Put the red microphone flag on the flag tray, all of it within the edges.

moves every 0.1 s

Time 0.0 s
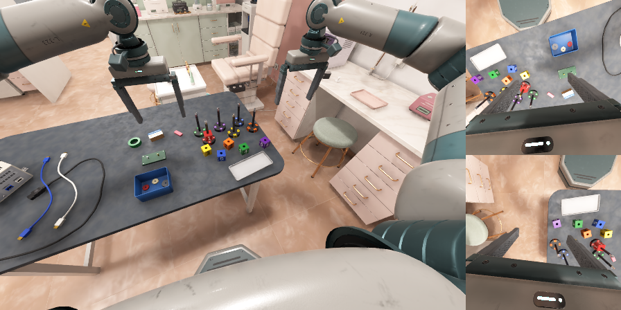C552 R559587391500600500403500475128e622530335 L440581355500600500403500475128e374525302

R499499499500500500460 L499499499
R491499499500500500460
R479500500500499500460
R462502501500499500482
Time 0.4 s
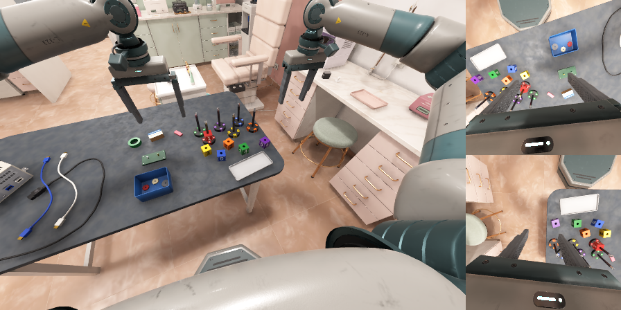C552 R555587392500600500403500475069e621530336 L440581356500600500403500475128e374525302

R446505502500498500500
R435507503
R430508503e448498530
R429509503501498500500e447499528
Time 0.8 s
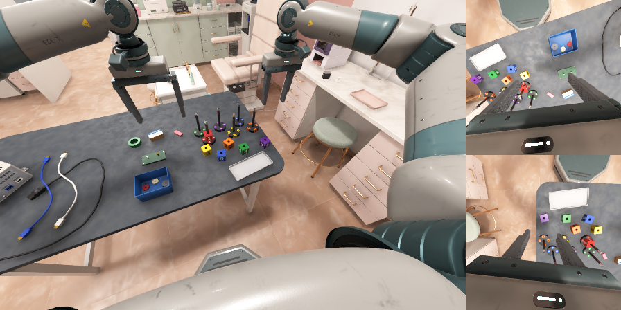C552 R537589393500600499404500474070e609529343 L440581356500600500403500475128e375525302

R430510502e443498527 L500499498
R430511502501498500500
R430513502
R430514503500498500500
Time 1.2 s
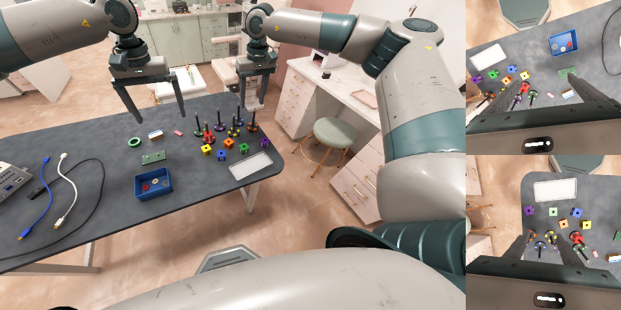C552 R518593393501600500404501472070e592529351 L440581355500600500403500475128e375525302

R430515503
R430517503500498501500
R431518503
R432520503501498501500
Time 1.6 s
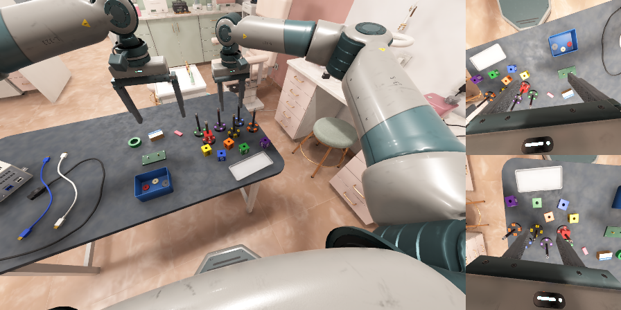C552 R494599394500600499405500470070e573532356 L440581355500600500403500475128e375525302

R434523503
R437526502
R441528502
R451527501
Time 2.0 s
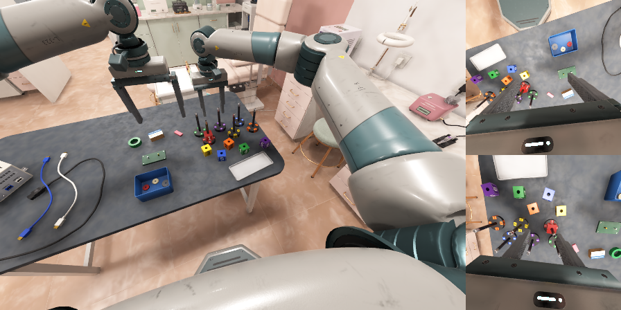C552 R475607395500600499405500469070e553537357 L440581355500600500403500475128e375525302

R462524501
R476518501
R487510500
hold
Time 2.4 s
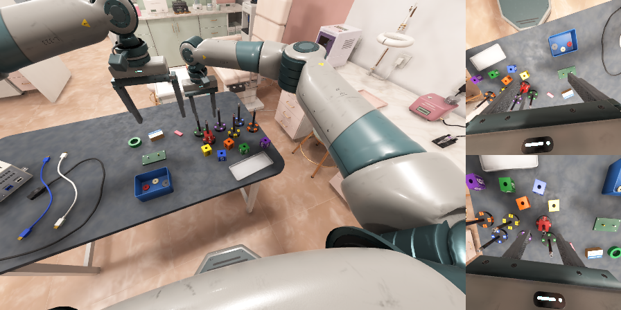C552 R467613396500600500405500469070e543541357 L440581355500600500403500475128e375525302

hold
hold
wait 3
R502498498
hold
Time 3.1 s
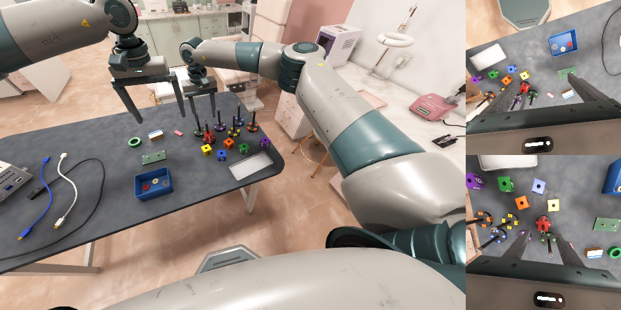C552 R466613395500600500405500469070e543541357 L440581355500600500403500475128e375525302

hold
hold
R501502499
R501515500500499500500
R501532500500497500500
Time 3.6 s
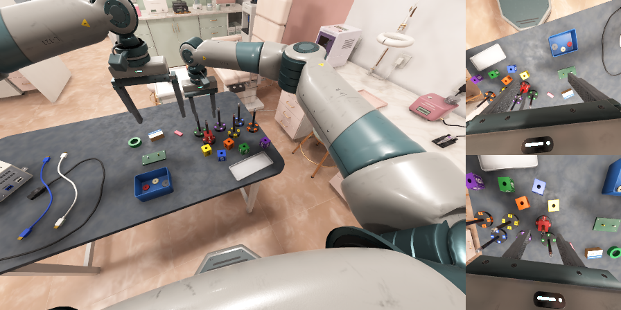C552 R467613395500600500405500469070e543541357 L440581355500600500403500475128e375525302

R501551501500496500500e495528499
R502562500500496500500
R502563500
R501558499
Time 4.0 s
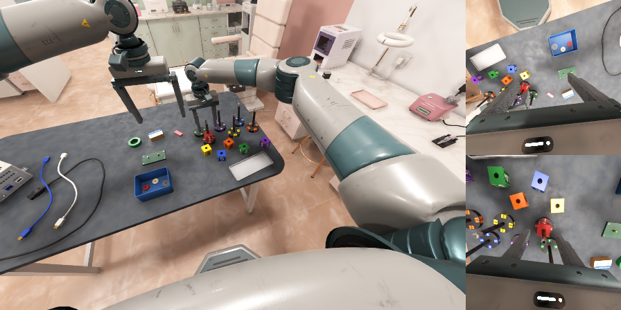C552 R467630396500600499406500465070e542550357 L440581355500600500403500475128e375525302

R501545499
R501534498
R501520499
hold
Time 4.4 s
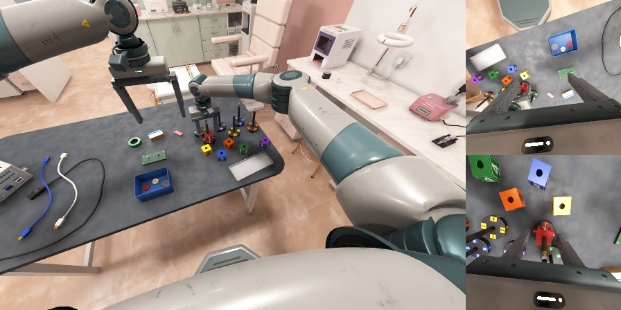C552 R467643396500600499406500465070e541558356 L440581355500600500403500475128e375525302

hold
hold
hold
R500499499500500500460
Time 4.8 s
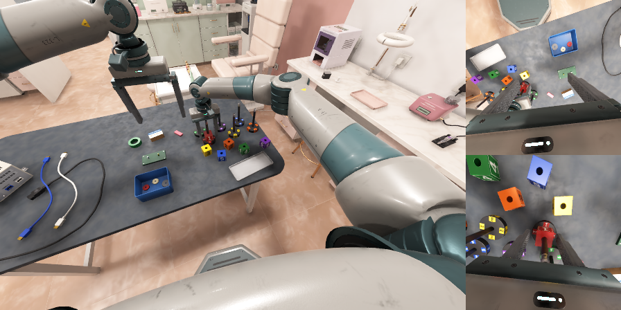C552 R467644396500600500406500465070e540558356 L440581355500600500403500475128e375525302

R500499499500500500460
R500499499500500500460
R501499499500500500490
R501499498501500500490
R501499498501500500490
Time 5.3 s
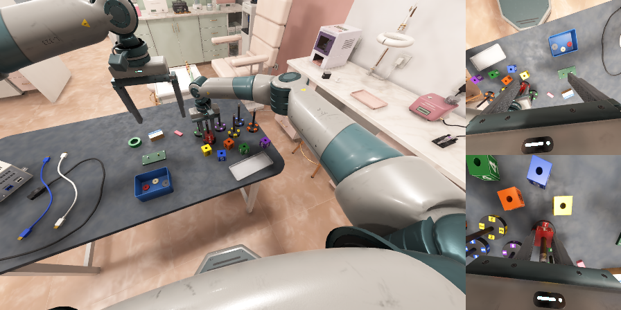C552 R467644396500600500406500465039e540558356 L440581355500600500403500475128e375525302

hold
hold
R501499499
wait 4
R501490499
R501479499
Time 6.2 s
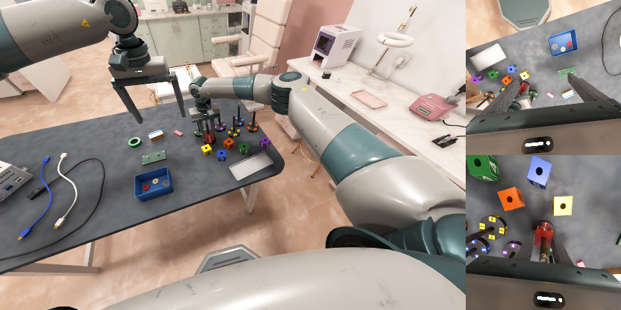C552 R467643396500600500406500465039e541558356 L440581355500600500403500475128e375525302

R501462499
R501448499
R501436499
R501430499499500500500
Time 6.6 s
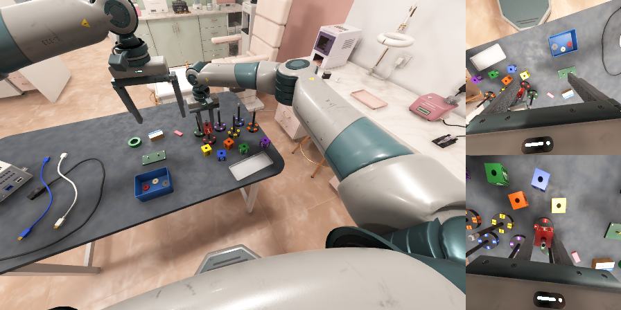C552 R467631396500600501406500465039e542550357 L440581355500600500403500475128e375525302

R501432498
R501441498
R501460498
R501477499
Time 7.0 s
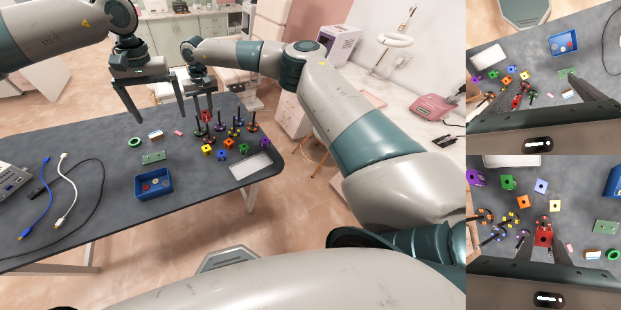C552 R467611396500600500406500465039e543540357 L440581355500600500403500475128e375525302

hold
hold
hold
hold
R510499491501499500500
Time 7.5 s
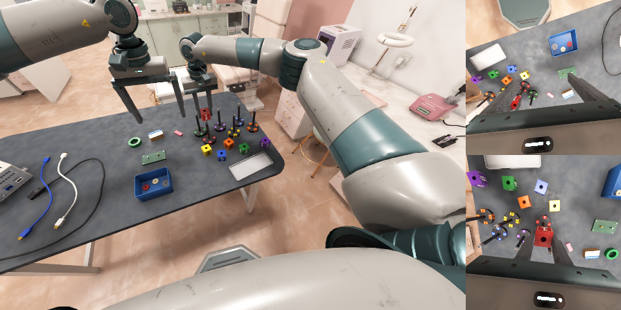C552 R467610396500600500406500465039e543539357 L440581355500600500403500475128e375525302

R521499483501497500500
R536500472500496500500
R548501464499496500500
R555503458499496500500
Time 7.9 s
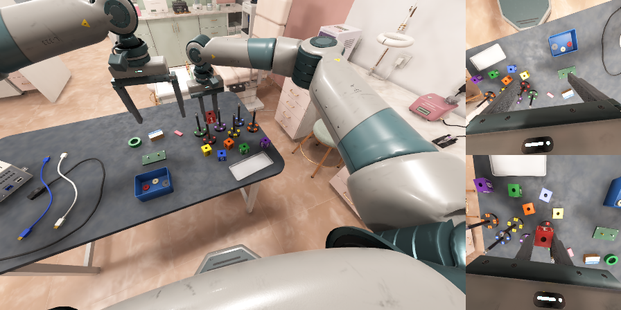C552 R473610391500600501407501462039e555538358 L440581355500600500403500475128e375525302

R557505456499496500500e565498496
R558507455499496500500
R558510455
R557515455499497500500
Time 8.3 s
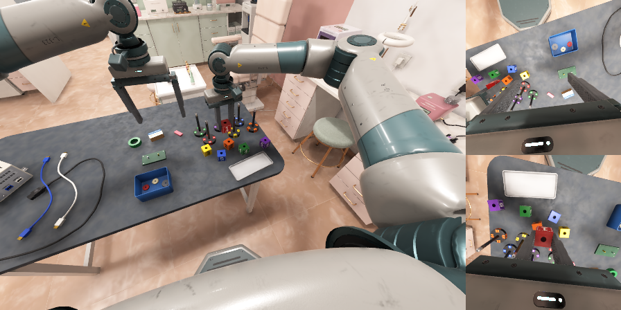C552 R492612377500600501409500458039e575538356 L440581355500600500403500475128e375525302

R555520456499496500500
R553528458498496499500
R550535461499496499500
R544544465499496499500
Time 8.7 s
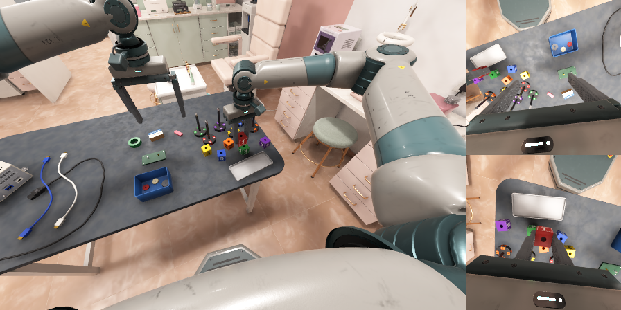C552 R509620365500600501411500455039e593542352 L440581355500600500403500475128e375525302

R537550470499496500500
R528553477499496500500e523529490
R519552484499496500500e514528493
R511545490500497500500e504523497
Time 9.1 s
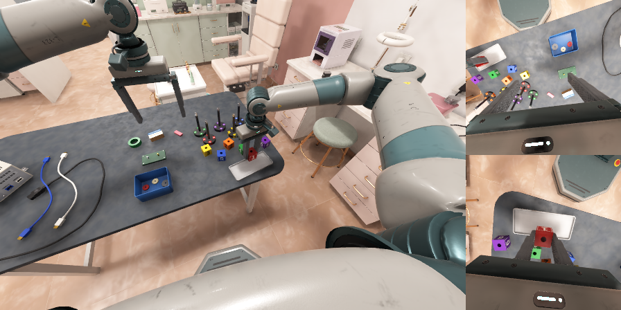C552 R519636357500600500413500451039e602550349 L440581355500600500403500475128e374525302

R506538494
R503528496
R501519498
hold
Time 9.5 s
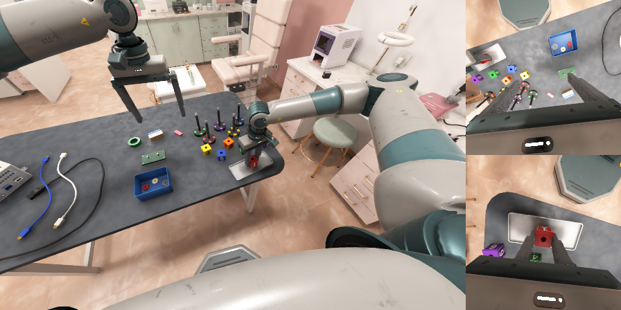C552 R521645356500600500414500450039e602555348 L440580355500600500403500475128e375525302

R500505499
hold
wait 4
R499500499
hold
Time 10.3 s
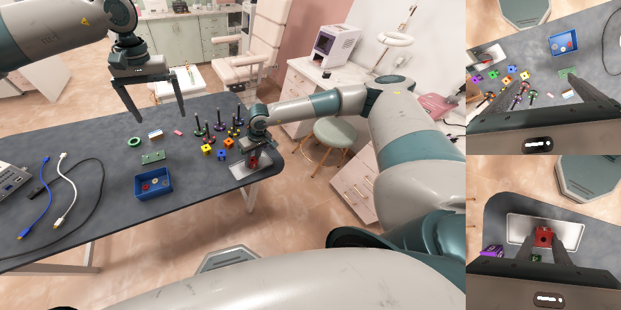C552 R521647356500600500414500450039e602556348 L440580355500600500403500475128e375525302

hold
hold
R499500499500500500530
hold
hold
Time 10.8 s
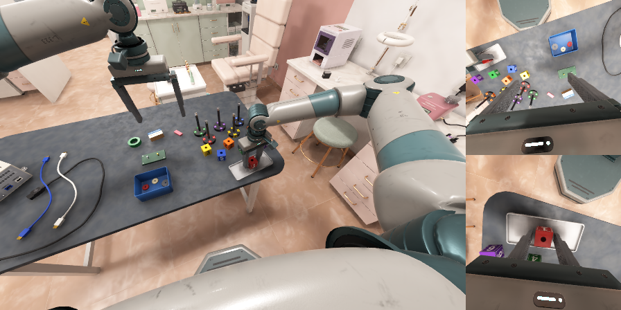C552 R520647356500600500414500450056e602556348 L440580355500600500403500475128e375525302

R500499499
R500496499
R500484499
R500469499
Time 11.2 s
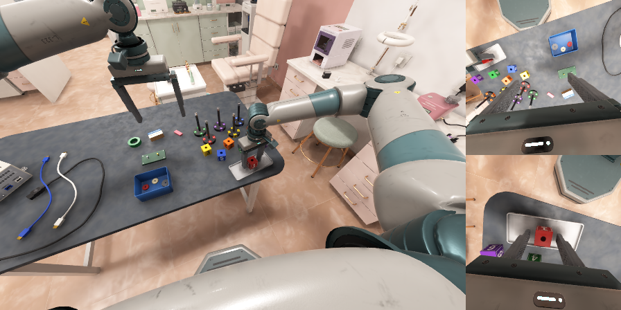C552 R520645356500600500414500450069e602556348 L440580355500600500403500475128e375525302

R500450499
R500437499
R500434499
R500440498e501466499
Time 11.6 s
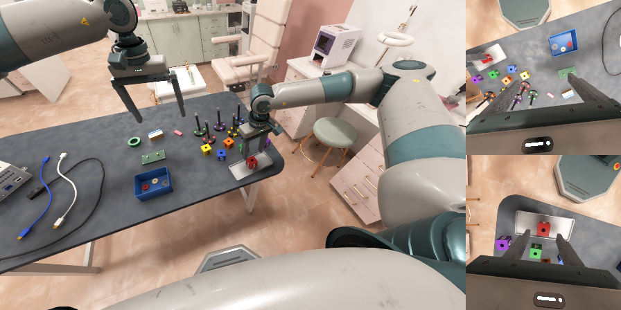C552 R520627356500600500414500450069e604547348 L440580355500600500403500475128e375525302

R500458498
hold
hold
hold
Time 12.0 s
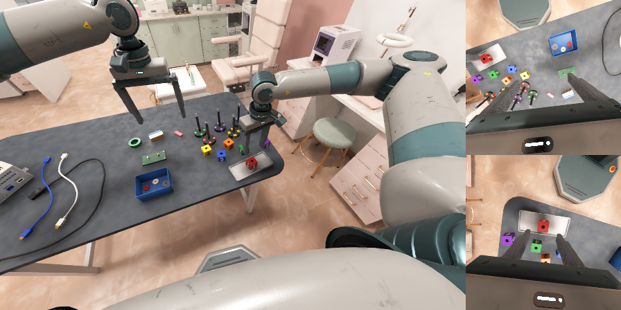C552 R520621356500600500414500450069e604542348 L440582355500600500403500475128e375526303

hold
hold
hold
hold
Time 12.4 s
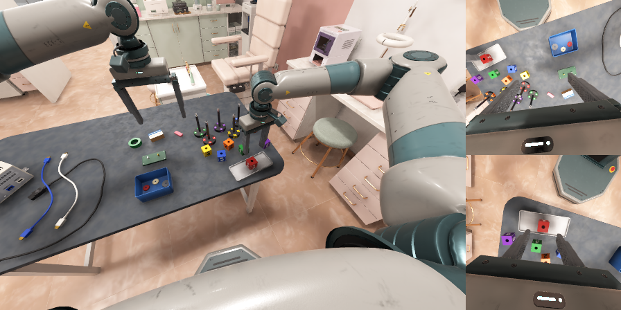C552 R520621356500600500414500450069e604542347 L440582355500600500403500475128e375526302

hold
hold
hold
hold
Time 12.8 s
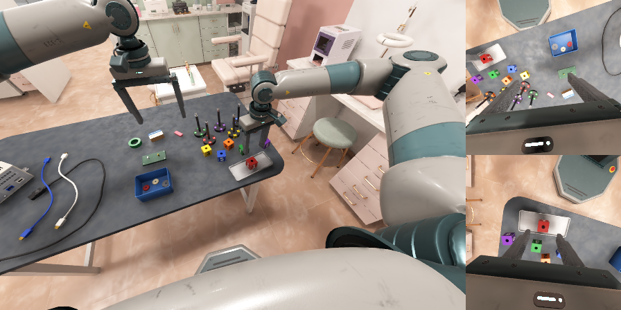C552 R520621356500600500414500450069e604542347 L440582355500600500403500475128e375526302

done
